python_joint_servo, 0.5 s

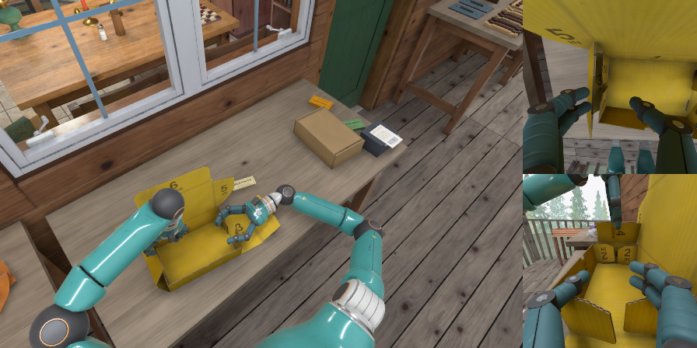R joints 53 67 -13 106 -37 53 -167, 508 -128 90, 8 99 -8, 99 -7 7, 56, tips 0 -37 146, 12 35 146, -12 35 146. L joints 145 48 -82 91 -79 100 -23, 542 53 163, 19 16 -97, -9 -98 -17, 55, tips 0 37 145, 12 -36 147, -12 -34 147. Torso joints 269. Base. Camera 75 113 1006, 47 -40 -79, -61 -79 4
right.servo_j([0.918, 1.169, -0.227, 1.844, -0.638, 0.930, -2.912])
right.gripper.move(0.056)
right.move_thumb(0.000, -0.037, 0.146)
right.move_index(0.012, 0.035, 0.146)
right.move_middle(-0.012, 0.035, 0.146)
left.servo_j([2.537, 0.842, -1.430, 1.586, -1.381, 1.750, -0.399])
left.gripper.move(0.055)
left.move_thumb(0.000, 0.037, 0.145)
left.move_index(0.012, -0.036, 0.147)
left.move_middle(-0.012, -0.034, 0.147)
torso.move(0.269)
base.move(0.000, 0.000, 0.000)

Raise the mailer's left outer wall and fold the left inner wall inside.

right.servo_j([0.901, 1.146, -0.226, 1.834, -0.648, 0.937, -2.951])
right.gripper.move(0.057)
right.move_thumb(0.000, -0.039, 0.146)
right.move_index(0.012, 0.036, 0.146)
left.servo_j([2.417, 1.108, -1.271, 1.677, -1.280, 1.551, -0.558])
left.move_thumb(0.000, 0.036, 0.145)
left.move_middle(-0.012, -0.036, 0.147)
